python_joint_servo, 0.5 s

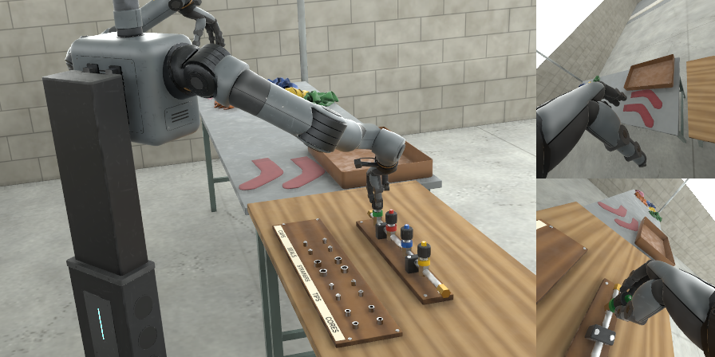R joints 21 60 -37 81 87 -42 -40, 572 -373 100, 0 -2 -100, 74 68 -2, 26, tips 17 26 124, 25 69 125, 6 70 125, -13 40 66. L joints 48 66 -19 123 63 -98 51, 561 230 530, 0 0 -100, -100 0 0, 96, tips 17 13 122, 29 -106 123, 6 -107 125, -18 -107 121. Torso joints 875. Base. Camera -1036 -1279 841, 73 59 -34, 61 -79 -7
right.servo_j([0.366, 1.047, -0.646, 1.419, 1.515, -0.736, -0.690])
right.gripper.move(0.026)
right.move_thumb(0.017, 0.026, 0.124)
right.move_index(0.025, 0.069, 0.125)
right.move_middle(0.006, 0.070, 0.125)
right.move_ring(-0.013, 0.040, 0.066)
left.servo_j([0.839, 1.159, -0.338, 2.152, 1.102, -1.703, 0.894])
left.gripper.move(0.096)
left.move_thumb(0.017, 0.013, 0.122)
left.move_index(0.029, -0.106, 0.123)
left.move_middle(0.006, -0.107, 0.125)
left.move_ring(-0.018, -0.107, 0.121)
torso.move(0.875)
base.move(0.000, 0.000, 0.000)

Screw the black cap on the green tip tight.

right.servo_j([0.449, 0.990, -0.616, 1.264, 1.694, -0.930, -1.072])
right.gripper.move(0.006)
right.move_thumb(0.020, 0.061, 0.110)
right.move_index(0.024, 0.050, 0.120)
right.move_middle(0.006, 0.052, 0.119)
right.move_ring(-0.013, 0.040, 0.064)
left.servo_j([0.838, 1.159, -0.337, 2.151, 1.102, -1.703, 0.893])
base.move(0.000, 0.000, -0.001)
